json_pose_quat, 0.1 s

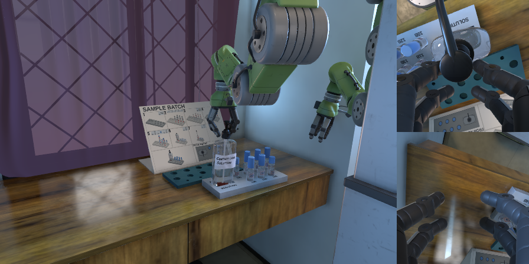R 357 -350 921, 18 9 -98, -39 92 1, 41, tips 19 -29 146, 18 29 147, -18 29 146, -18 -29 146. L 446 62 964, 0 0 -100, 36 93 0, 22, tips 18 19 147, 18 -19 147, -18 -18 146, -18 19 146. Base. Camera -331 592 1206, 85 -47 -25, -48 -88 1
{"right": {"position": [0.357, -0.350, 0.921], "rotation": [0.098, -0.198, 0.975, 0.024], "gripper": 0.041, "thumb": [0.019, -0.029, 0.146], "index": [0.018, 0.029, 0.147], "middle": [-0.018, 0.029, 0.146], "ring": [-0.018, -0.029, 0.146]}, "left": {"position": [0.446, 0.062, 0.964], "rotation": [0.001, -0.185, -0.983, -0.001], "gripper": 0.022, "thumb": [0.018, 0.019, 0.147], "index": [0.018, -0.019, 0.147], "middle": [-0.018, -0.018, 0.146], "ring": [-0.018, 0.019, 0.146]}, "base": [0.000, 0.000, 0.000]}

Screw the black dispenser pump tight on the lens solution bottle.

{"right": {"thumb": [0.019, -0.028, 0.146], "index": [0.018, 0.028, 0.146]}, "left": {"gripper": 0.026, "thumb": [0.018, 0.021, 0.147], "index": [0.018, -0.021, 0.147], "middle": [-0.018, -0.021, 0.146], "ring": [-0.018, 0.021, 0.146]}}
